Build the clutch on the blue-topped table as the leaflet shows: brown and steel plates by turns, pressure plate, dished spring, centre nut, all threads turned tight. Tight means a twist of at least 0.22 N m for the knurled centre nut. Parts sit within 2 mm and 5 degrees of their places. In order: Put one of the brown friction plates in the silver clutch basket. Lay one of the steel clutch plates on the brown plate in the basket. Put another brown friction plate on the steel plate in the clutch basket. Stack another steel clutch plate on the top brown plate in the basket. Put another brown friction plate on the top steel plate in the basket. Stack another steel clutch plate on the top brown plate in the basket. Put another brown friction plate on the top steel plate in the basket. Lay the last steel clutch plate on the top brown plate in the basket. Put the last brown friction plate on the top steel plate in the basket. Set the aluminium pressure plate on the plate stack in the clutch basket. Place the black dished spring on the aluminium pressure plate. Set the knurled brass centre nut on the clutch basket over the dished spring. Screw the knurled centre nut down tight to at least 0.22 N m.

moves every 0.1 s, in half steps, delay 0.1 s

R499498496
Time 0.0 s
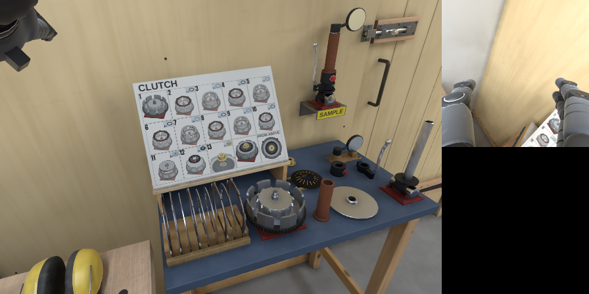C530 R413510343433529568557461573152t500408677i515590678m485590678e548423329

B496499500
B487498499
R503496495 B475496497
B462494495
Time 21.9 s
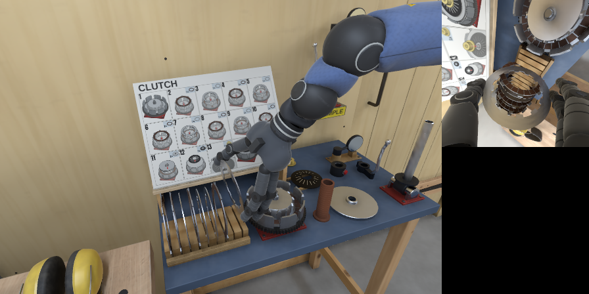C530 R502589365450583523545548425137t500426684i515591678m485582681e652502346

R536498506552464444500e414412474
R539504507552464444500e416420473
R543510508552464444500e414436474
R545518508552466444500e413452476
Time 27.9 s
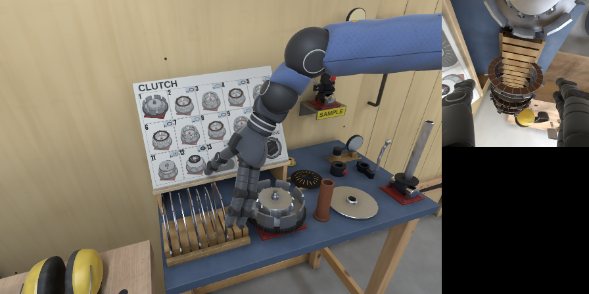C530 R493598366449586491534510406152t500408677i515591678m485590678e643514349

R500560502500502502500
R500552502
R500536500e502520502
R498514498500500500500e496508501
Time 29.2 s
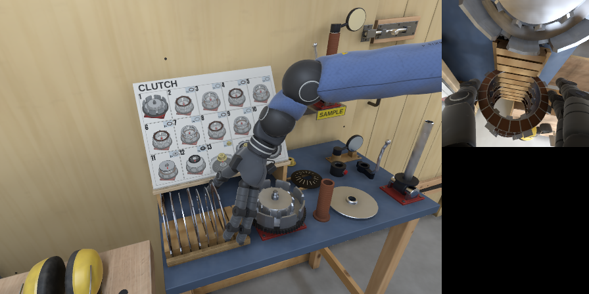C530 R493611366449585490533509406145t500417681i515591678m485578682e643522350

Rt500515505
Rt500515505m500488503
Rt500516504
hold
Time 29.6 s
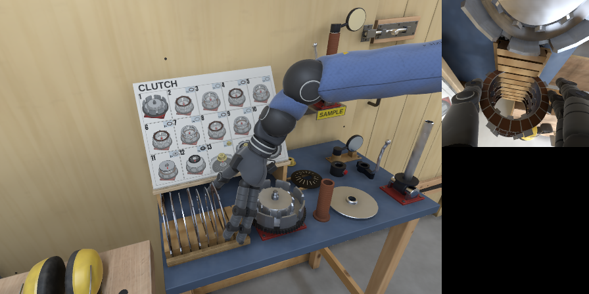C530 R493611367449585491532510406141t500422683i515591678m485579682e643522350

Rt500515504m500486503
Rm500485503
hold
R501498494
R503496495
R503490495498498502500
R501486494497498503500
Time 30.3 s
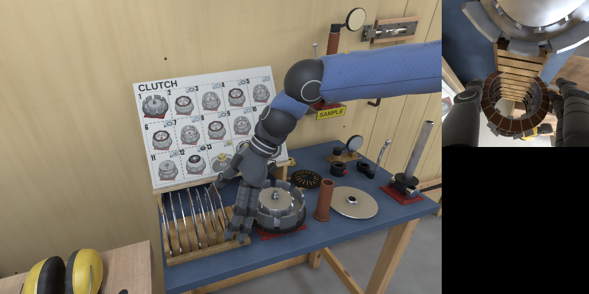C530 R494611367449585491532510406140t500423684i515591678m485580681e644522350

R501480494499498506500
R499474494499498506500
R501462494499498506500
R502450492
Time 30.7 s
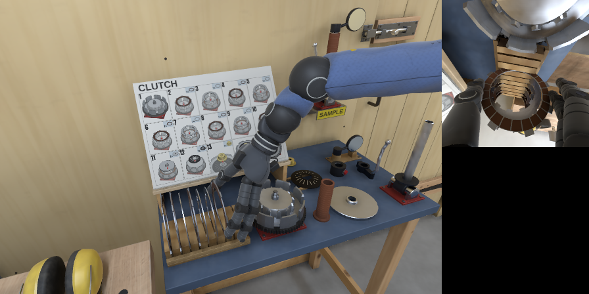C530 R494608366446583490532510406139t500424684i515591678m485581681e647522350

R502428490
R503414486503496497500e497450493
R512420491519482488500e482418488
R524442495538466476500
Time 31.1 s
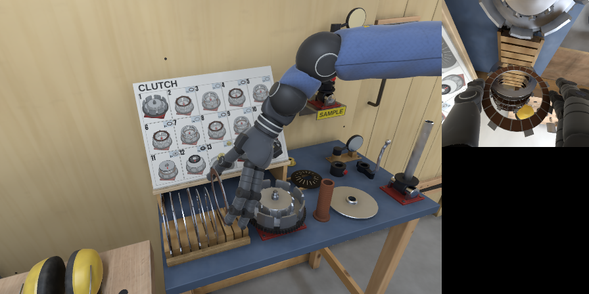C530 R495594365445583490533510406139t500424684i515591678m485581681e649515349

R530462503550456468500
R534482506555454465500
R536492506557452464500
R537496507557452464500
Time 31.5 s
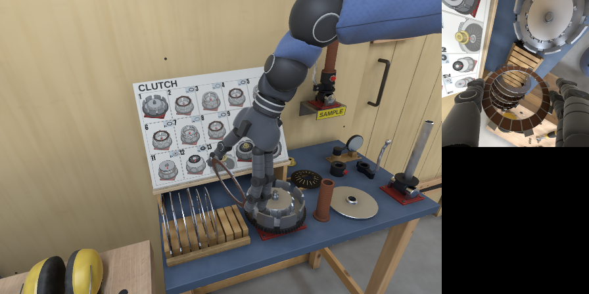C530 R501587366462592505561529426139t500424684i515591678m485581681e641494344

R541504507557452464500e457426472
R545512508557454464500e461438473
R547518509557454464500e465450475
R549520509557452464500e470462481
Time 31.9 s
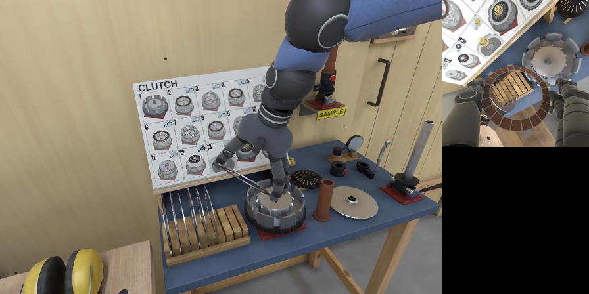C530 R510588368477592533587534466139t500424684i515591678m485581681e634479338

R547520509557452464500e473472486
R549522509557452466500e474476486
R549524509557454466500e477486491
R548528507555456467500e493524511
